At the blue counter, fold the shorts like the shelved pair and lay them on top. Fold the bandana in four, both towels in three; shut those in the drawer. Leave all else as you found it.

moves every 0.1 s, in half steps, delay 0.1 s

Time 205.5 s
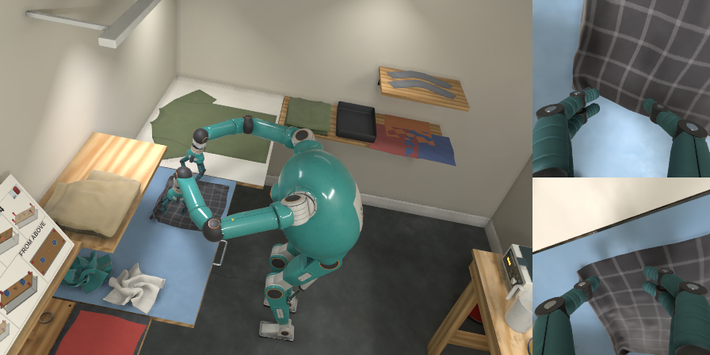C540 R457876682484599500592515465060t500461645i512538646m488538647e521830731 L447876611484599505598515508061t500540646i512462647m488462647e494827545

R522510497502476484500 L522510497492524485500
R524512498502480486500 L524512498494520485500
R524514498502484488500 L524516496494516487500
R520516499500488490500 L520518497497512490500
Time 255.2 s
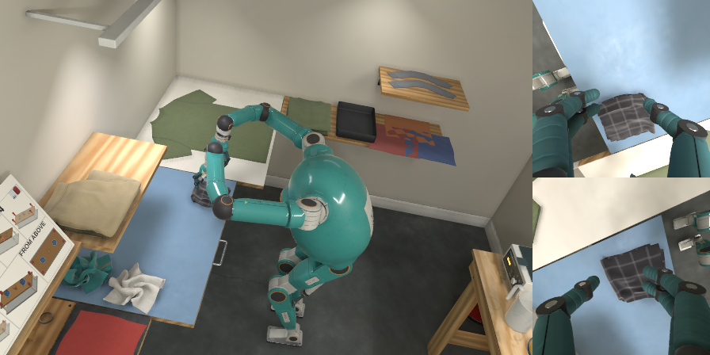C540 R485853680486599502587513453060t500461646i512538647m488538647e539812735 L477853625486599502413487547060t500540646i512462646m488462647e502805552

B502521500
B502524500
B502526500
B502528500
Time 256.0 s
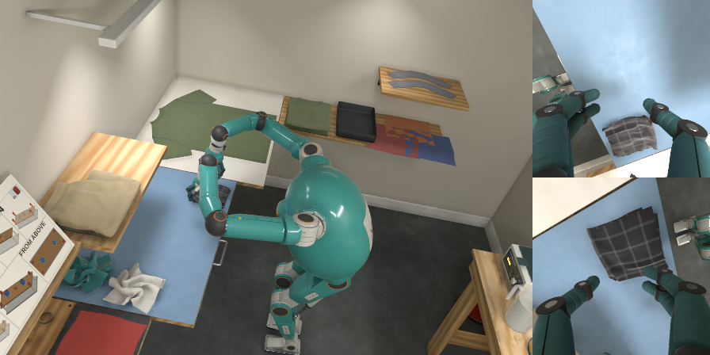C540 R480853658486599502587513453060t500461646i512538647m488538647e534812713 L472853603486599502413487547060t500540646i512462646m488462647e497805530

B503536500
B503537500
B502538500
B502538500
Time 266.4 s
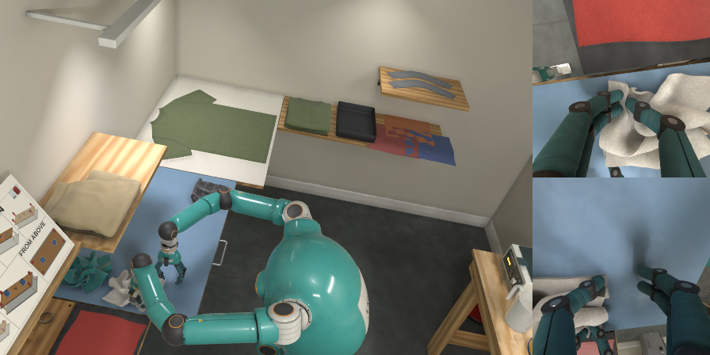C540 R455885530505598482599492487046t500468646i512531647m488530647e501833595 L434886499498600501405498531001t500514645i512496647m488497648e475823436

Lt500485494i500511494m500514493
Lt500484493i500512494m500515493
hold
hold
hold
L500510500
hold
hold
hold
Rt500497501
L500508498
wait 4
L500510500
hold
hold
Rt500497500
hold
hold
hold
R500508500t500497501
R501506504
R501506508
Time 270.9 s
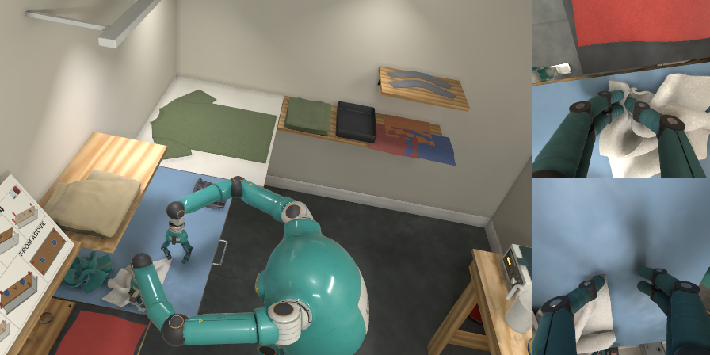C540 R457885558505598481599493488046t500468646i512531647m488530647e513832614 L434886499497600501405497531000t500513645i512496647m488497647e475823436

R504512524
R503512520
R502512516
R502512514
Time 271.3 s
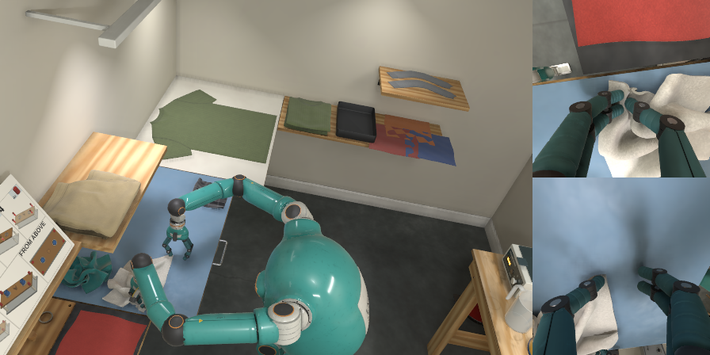C540 R458885562505598481599493488046t500468646i512531647m488530647e515832616 L434886499497600501405497531000t500513645i512496647m488497647e475823436

Rt500498500
hold
hold
R499496504t500501500i500498499m500498499
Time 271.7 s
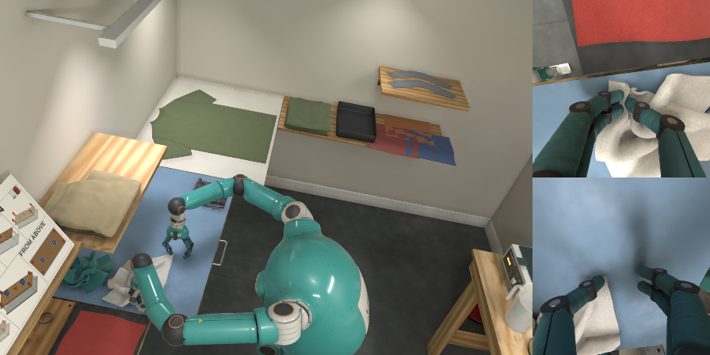C540 R458886563505598481599493488046t500468645i512531647m488530647e516831617 L434886499497600501405497531000t500513645i512496647m488497647e475823436

R495482505t500506499i500495499m500494499
R481474497506498501500t500501500i500499500m500499500
R470474488515492506500t500506499i500495499m500495499
R463476485520490509500t500499501i500501501m500501501
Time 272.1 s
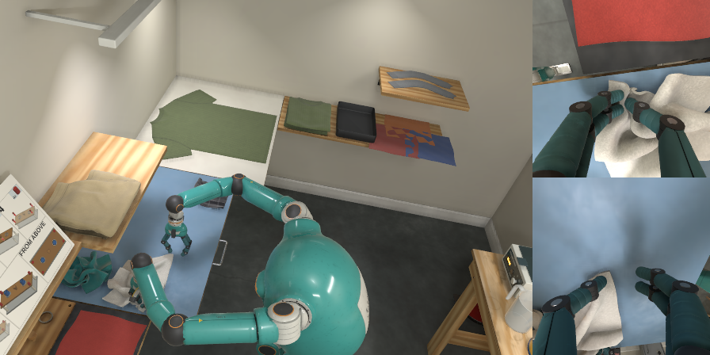C540 R455881563505599485599494489040t500471645i512528646m488527646e514830615 L434886499498600501405497531000t500513645i512496647m488497647e475823436

R461478486520492509500t500500501i500500501
R468484487517492508500i500501501
R474490492513494506500m500501500
R485496496
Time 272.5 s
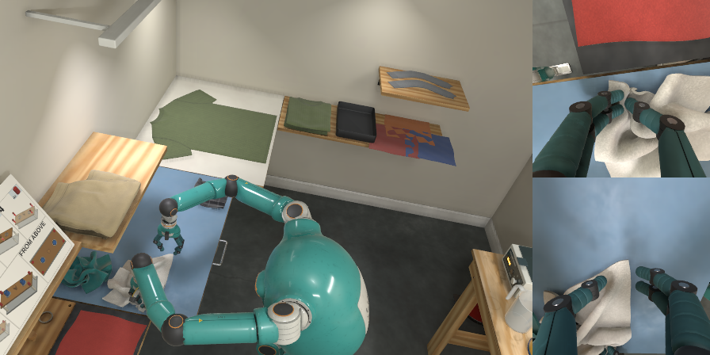C540 R448877560499600499600501495040t500471646i512528647m488528647e507826608 L434886499498600501405497531000t500513645i512496647m488497647e475823436

hold
hold
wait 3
R500504502
hold
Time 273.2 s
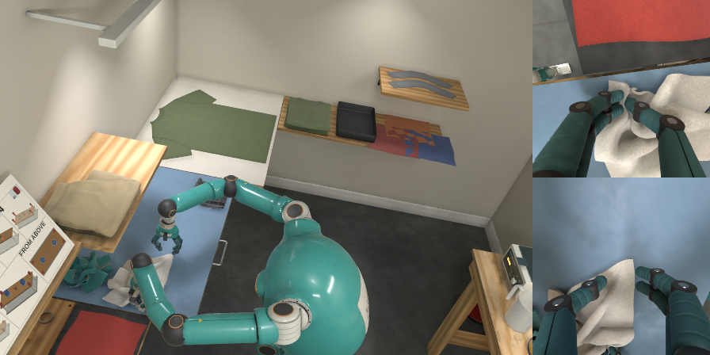C540 R447877560498600500600502496040t500471646i512528647m488528647e506825606 L434886499498600501405497531000t500513645i512496647m488497648e475823436

hold
hold
R495506497500498500500t500503499i500498499m500498499
R495512495t500506499i500495499m500495499
R495516495500498500500t500502500i500498500m500498500
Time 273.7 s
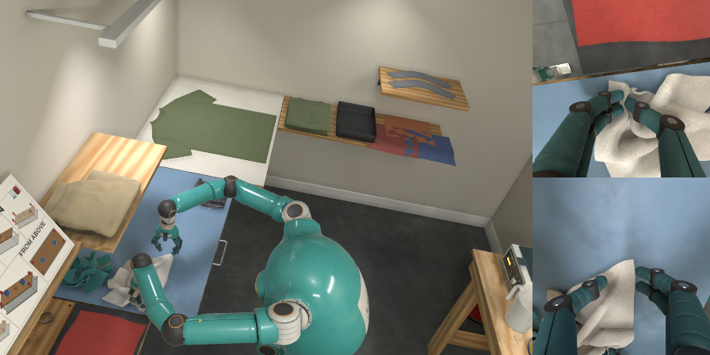C540 R447878560498600500600502496038t500472645i512527646m488527646e506825606 L434886499498600501405497531000t500513645i512496647m488497648e475823436

R495516495500498500500t500505499i500495499m500496499
R495516493500498500500t500498500i500501500m500500501
R495516493500498500500
R495516495500498500500t500497501
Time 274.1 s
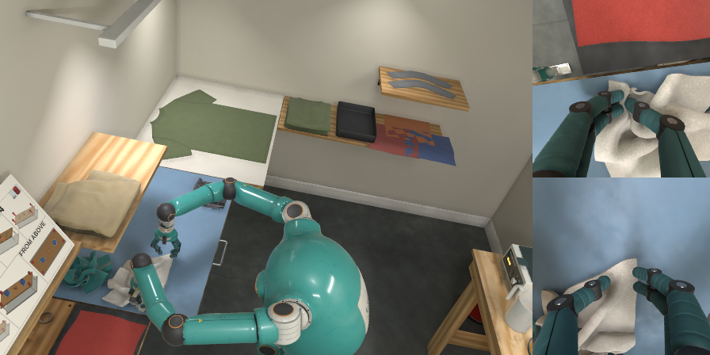C540 R446881558498600500600502498032t500475645i512524646m488524646e505827605 L434886499498600501405497531000t500513645i512496647m488497648e475823436

R495514495500498500500
R495514495500498500500
R495514495500498500500
R497510496500498500500
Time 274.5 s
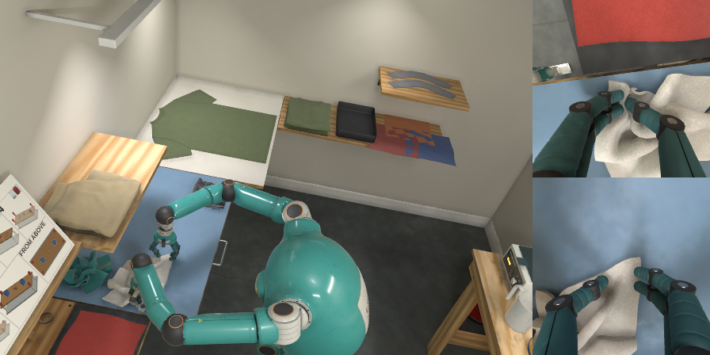C540 R445884557498600500600502499035t500473646i512525646m488525647e504829603 L434886499498600501405497531000t500513645i512496647m488497648e475823436

hold
hold
hold
hold
R498500500
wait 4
R500504500
R498508500
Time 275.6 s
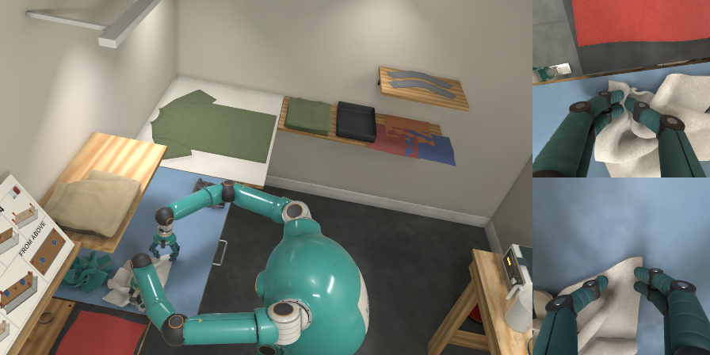C540 R445885557498600500600502500035t500473646i512525646m488525647e504829603 L434886499498600501405497531000t500513645i512496647m488497648e475823436

R498510500
R500508500
R500508500
R498510500i500500501m500501500
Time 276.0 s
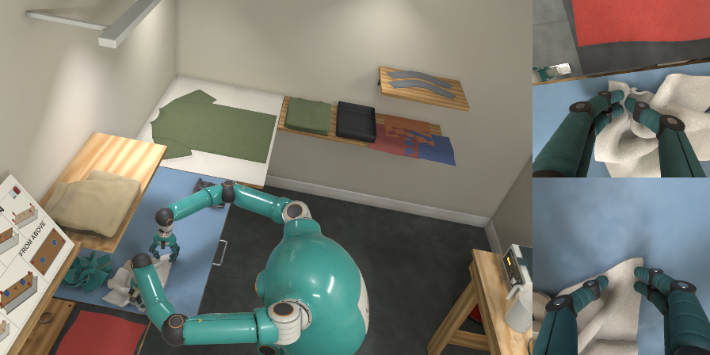C540 R445886557498600500600502500035t500473646i512525646m488525647e504830603 L434886499498600501405497531000t500513645i512496647m488497648e475823436

hold
hold
R500508500
hold
Rt500501500
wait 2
Rt500505500i500495500m500496500
hold
Rt500505500i500495500m500495500
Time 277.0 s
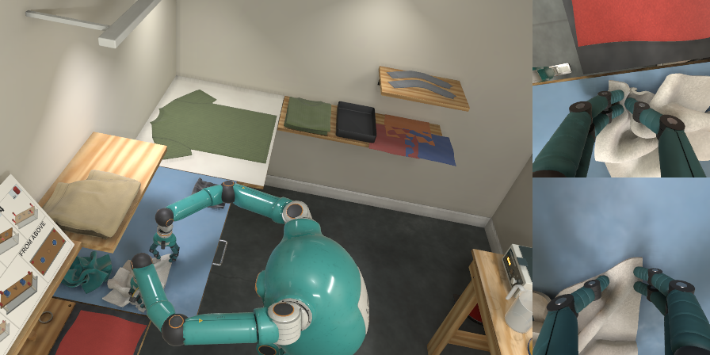C540 R445886557498600500600502500031t500476646i512524647m488524646e504830602 L434886499498600501405497531000t500513645i512496647m488497648e475823436

Rt500505500i500495500m500496500
Rt500505500i500495500m500496500
Rt500505500m500496500
Rt500505500i500496501m500496501
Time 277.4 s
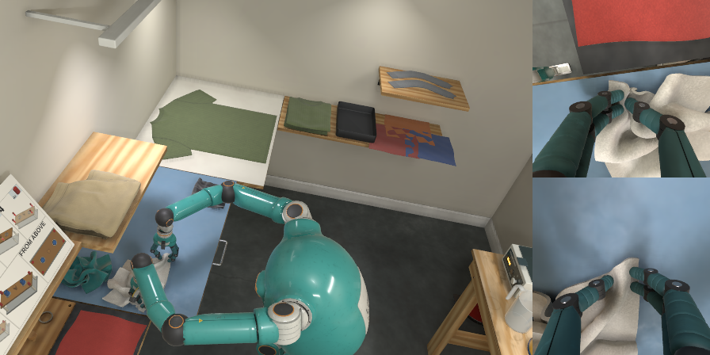C540 R445886557498600500600502500019t500482646i512518646m488519646e504830602 L434886499498600501405497531000t500513645i512496647m488497648e475823436

Rt500505500i500496501m500496501
R498510500t500505500i500495500m500496500
R498510500t500505500i500494500m500495500
Rt500505500i500494500m500495500
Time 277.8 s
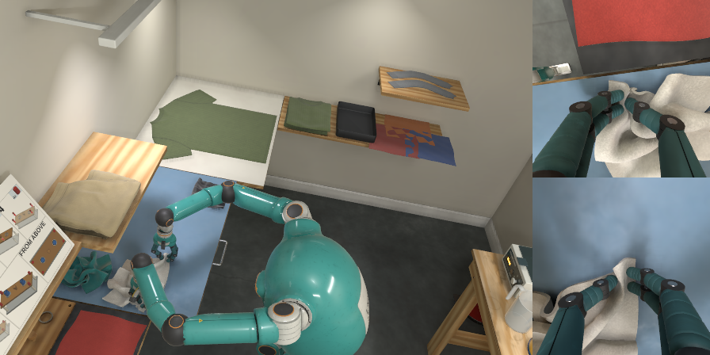C540 R445886557498600500600502500011t500487646i512514647m488515646e504830602 L434886499497600501405497531000t500513645i512496647m488497648e475823436

R498508502t500505500i500495500m500496500
Rt500506500i500495500m500496500
Rt500506500i500495500m500495500
Rt500501499i500499499
Ri500499499m500494500
Rt500507497i500495498m500496498
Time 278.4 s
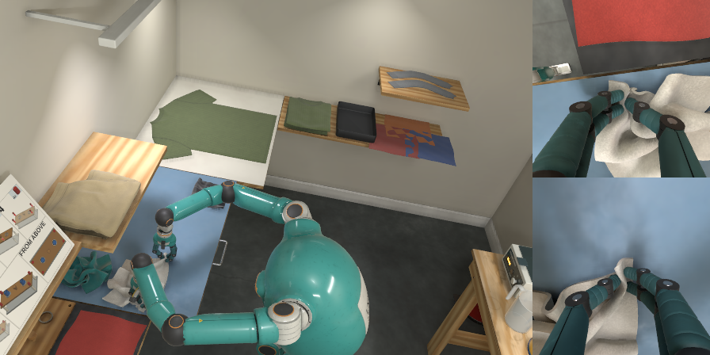C540 R445886557498600500600502500003t500490646i512511647m488510647e504830602 L434886499497600501405497531000t500513645i512496647m488497648e475823436

R500508502t500513495i500491497m500493497
Rt500519492i500487495m500489495
Rt500519491i500486495m500488495
hold
hold
R500510502
hold
hold
hold
hold
R500508502
hold
hold
hold
R500510502
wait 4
R500508502
hold
hold
hold
R503496506500502500500 L504496499500498500500
R505482509500504500500 L508482499500496500500
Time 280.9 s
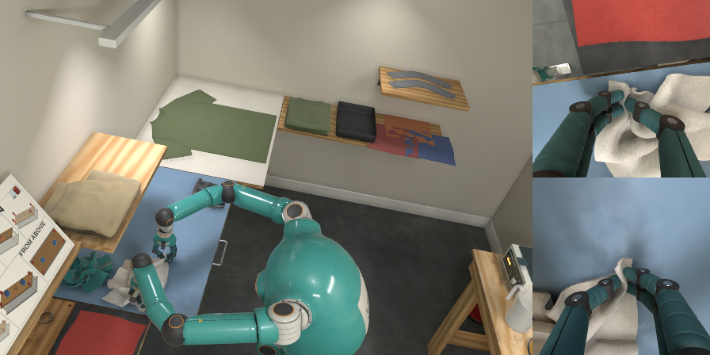C540 R445886557498600500600502500001t500492646i512510647m488510647e504830602 L434886499497600501405497531000t500513645i512496647m488497648e475823436

R512462512500504502500 L516462500500494500500
R520446511501504504500 L524446498500492502500
R528444512501506506500 L530444498501492504500
R534448509501506508500 L534446497501494506500
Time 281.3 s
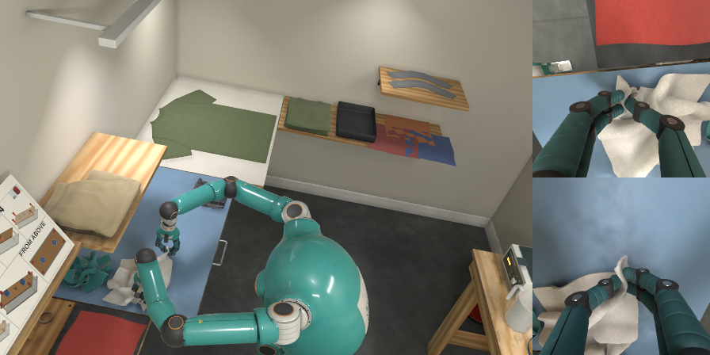C540 R449875559495600500600505496000t500492646i512509647m488510647e507825608 L439876499495600501403495526000t500513645i512496647m488497648e475818432

R536448509501504508500 L534448497501496508500
R535448507501504506500 L534448497501496508500
R537448507501504506500 L536448499503496506500
R537450507501504506500 L536450499503496506500
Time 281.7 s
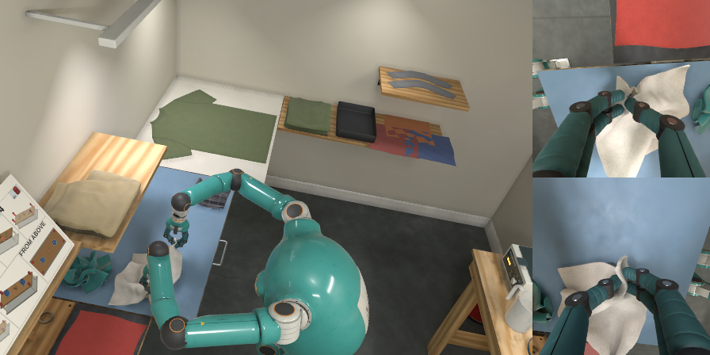C540 R457864561489599502599511493000t500492646i512509647m488510647e512820615 L446864498489599502403489522000t500513645i512496647m488497648e476812427

R535448507501504506500 L534450497501496506500
R533450507501504506500 L532450497501496506500
R529460504501502506500 L528460498501498506500
R521472503 L520472499
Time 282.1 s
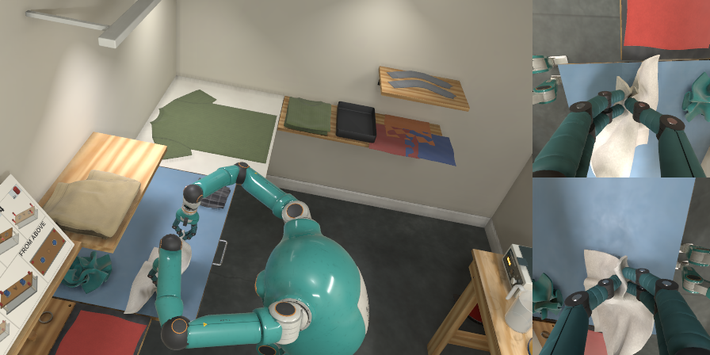C540 R463854562484599502598516490000t500492646i512509647m488510647e515816618 L453854498484599503403484520000t500513645i512496647m488497648e477807424

R510486502 L510486500
hold
hold
hold
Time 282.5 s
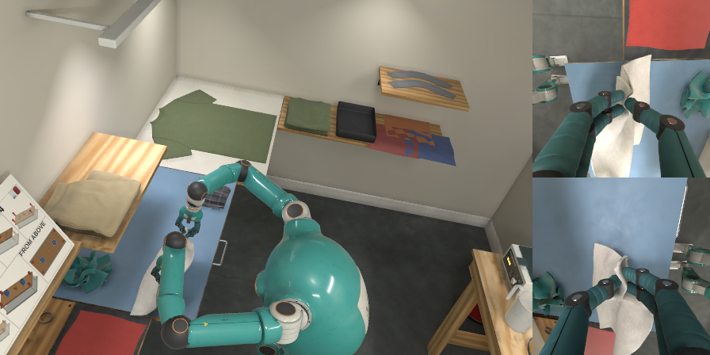C540 R465851563483599503598517490000t500492646i512509647m488510647e517814620 L454852498484599503403483520000t500513645i512496647m488497648e477805424

hold
hold
hold
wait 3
R503488504499502508500 L502486502501498508500
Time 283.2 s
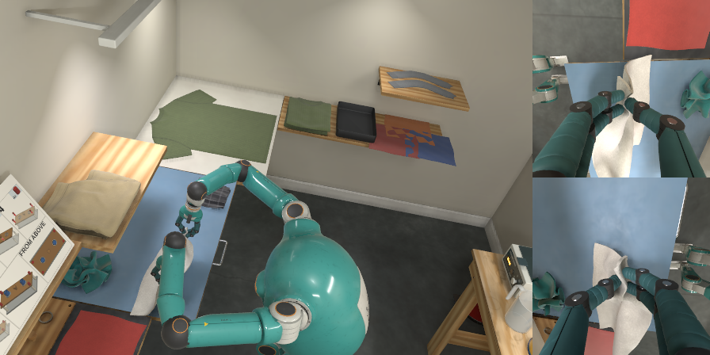C540 R465851563484599503598517490000t500492646i512509647m488510647e517814619 L454852498484599503403484520000t500513645i512496647m488497648e477805424

R505472507500504514500 L504472501504496514500
R508454513501504520500e523470517 L509454503505494519500
R508444515502504526500 L509444503504492526500
R504438516502504530500 L505438505504494530500
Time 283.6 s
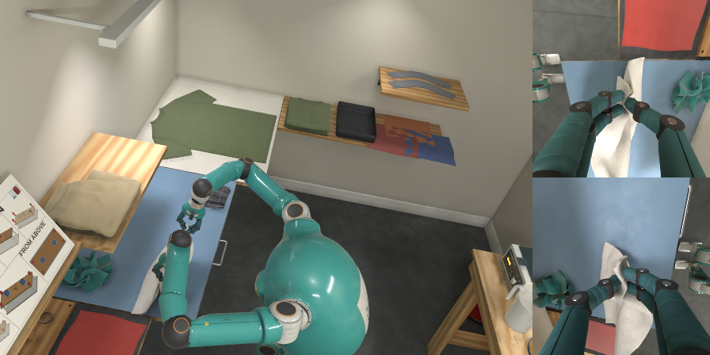C540 R466846564474597503596526488000t500492646i512509647m488510647e520811622 L455846498475597505405474517000t500513645i512497646m488497647e478802423

R498438514504504530500 L497440507504496530500
R490440514504502528500 L488440504504498528500
R484442513504500526500 L484442502504498528500
R485454510503500522500 L484452504503500522500
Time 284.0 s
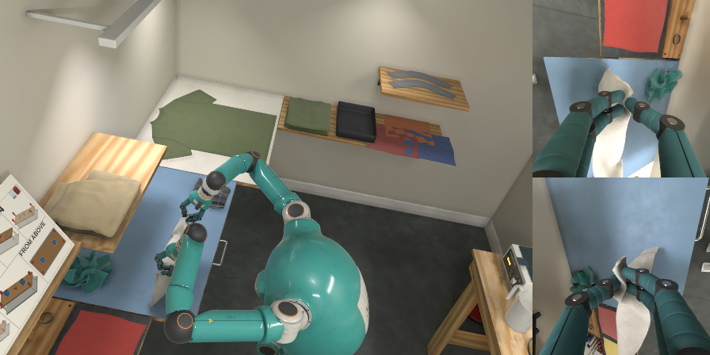C540 R465832568454588507587547487000t500492646i512509647m488510647e525805626 L454832499454589506412454513000t500514645i512497646m488498647e480795423

R491468507503500518500 L488468504502500516500e506480499
R494482503 L494484503
L498494500501500504500
L500500500
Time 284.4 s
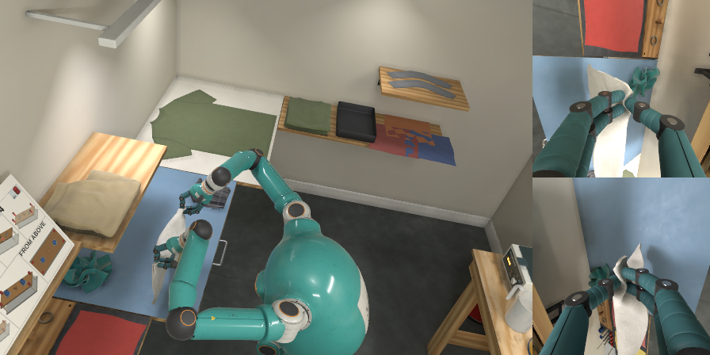C540 R463824569443582508581558488000t500492646i512509647m488510646e527802627 L451824500443582508419443511000t500514645i512497646m488498647e481791423

hold
hold
hold
hold
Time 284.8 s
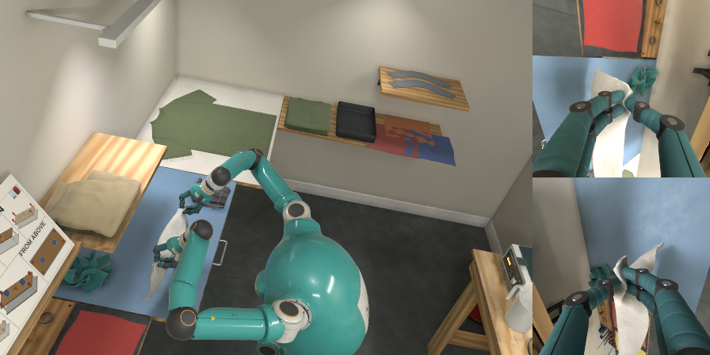C540 R463824569443582508581557488000t500492646i512509647m488510646e527802627 L451824500443582508419442511000t500514645i512497646m488498647e481791423

hold
hold
hold
hold
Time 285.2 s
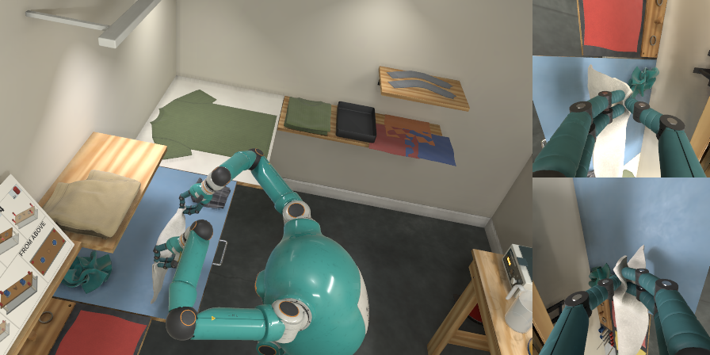C540 R463824569443582508581557488000t500492646i512509647m488510646e527802627 L451824500443582508419442511000t500514645i512497646m488498647e481791423

hold
hold
hold
hold
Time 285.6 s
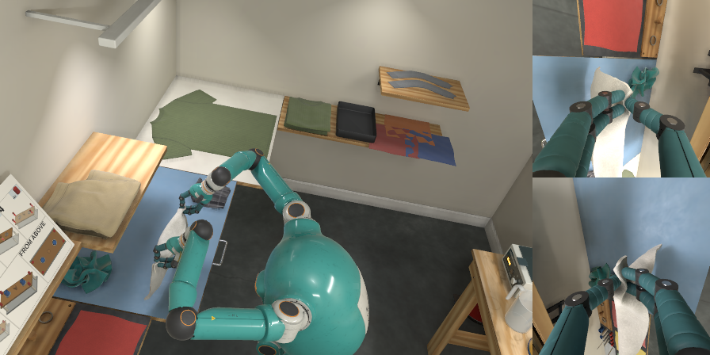C540 R463824569443582508581557488000t500492646i512509647m488510646e527802627 L451824500443582508419442511000t500514645i512497646m488498647e481791423

hold
hold
hold
hold
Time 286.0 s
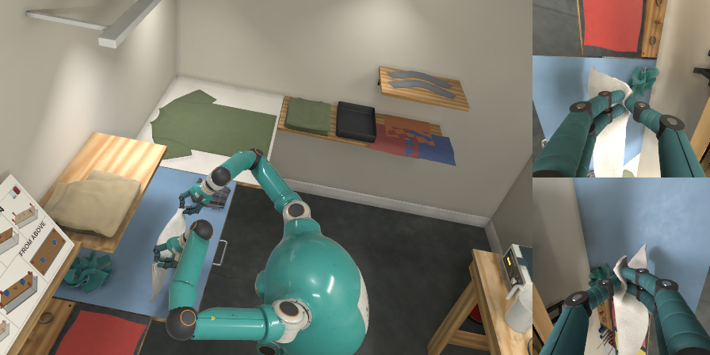C540 R463824569443582508581557488000t500492646i512509647m488510646e527802627 L451824500443582508419442511000t500514645i512497646m488498647e481791423

hold
hold
hold
hold
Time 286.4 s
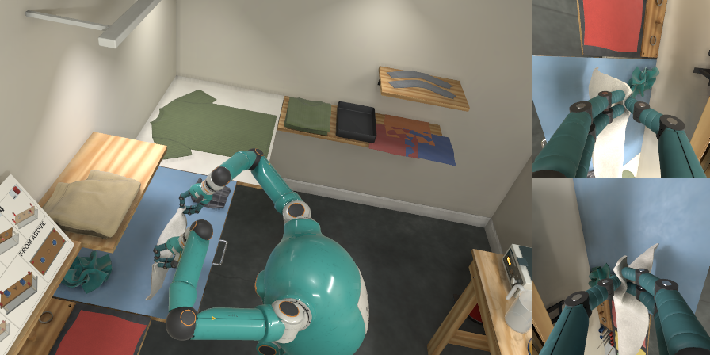C540 R463824569443582508581557488000t500492646i512509647m488510646e527802627 L451824500443582508419442511000t500514645i512497646m488498647e481791423

hold
hold
hold
hold
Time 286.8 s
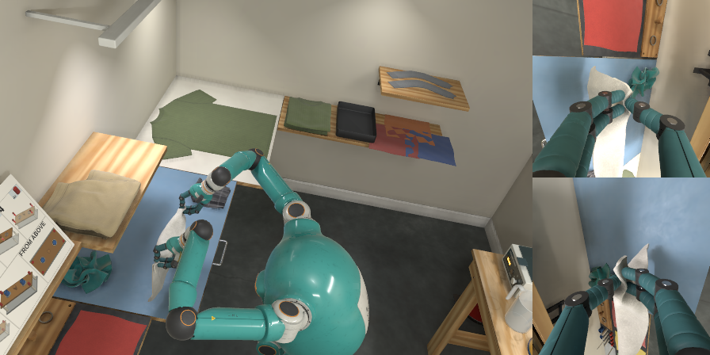C540 R463824569443582508581557488000t500492646i512509647m488510646e527802627 L451824500443582508419442511000t500514645i512497646m488498647e481791423

hold
hold
hold
hold
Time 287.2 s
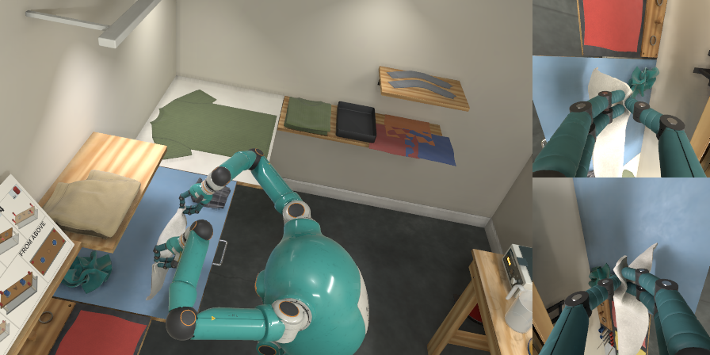C540 R463824569443582508581557488000t500492646i512509647m488510646e527802627 L451824500443582508419442511000t500514645i512497646m488498647e481791423

hold
hold
hold
hold
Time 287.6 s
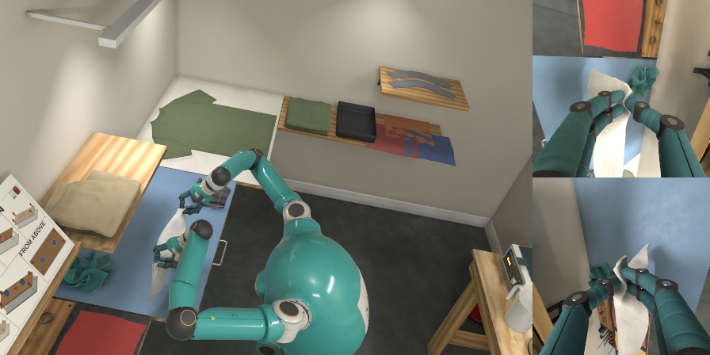C540 R463824569443582508581557488000t500492646i512509647m488510646e527802627 L451824500443582508419442511000t500514645i512497646m488498647e481791423

hold
B500498500
B501495500
B502490500
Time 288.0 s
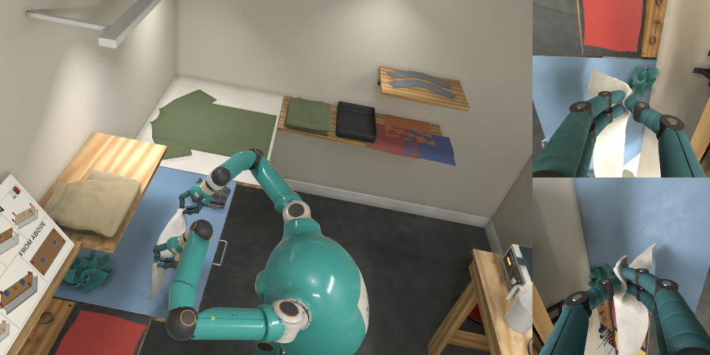C540 R463824569443582508581557488000t500492646i512509647m488510646e527802627 L451824500443582508419442511000t500514645i512497646m488498647e481791423

B502486500
B502482500
B503478500
B504474500
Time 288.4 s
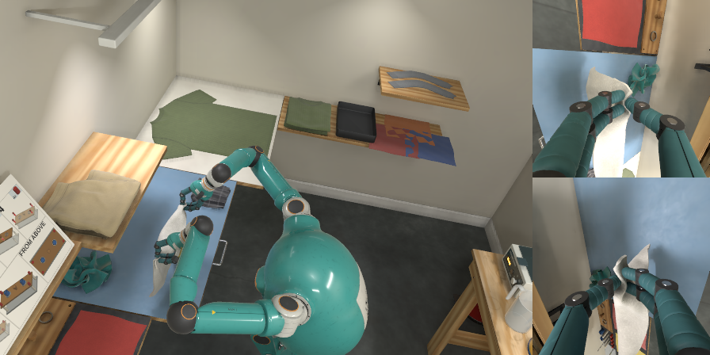C540 R463824575443582508581557488000t500492646i512509647m488510646e527802633 L451824506443582508419442511000t500514645i512497646m488498647e481791429

B504472500
B504469500
B505467500
B505465500
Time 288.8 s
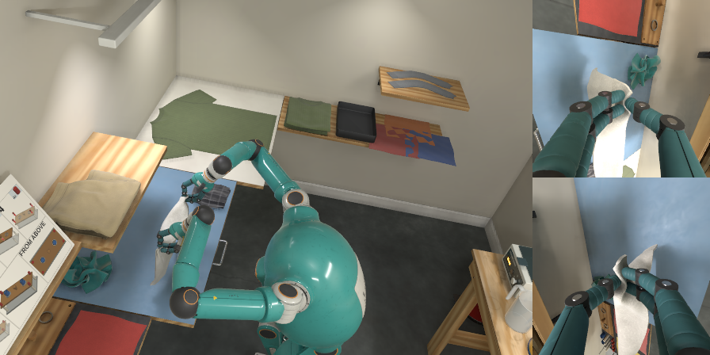C540 R463824587443582508581557488000t500492646i512509647m488510646e527802645 L451824518443582508419442511000t500514645i512497646m488498647e481791441

B505463500
B505462501
B506463501
B505463500
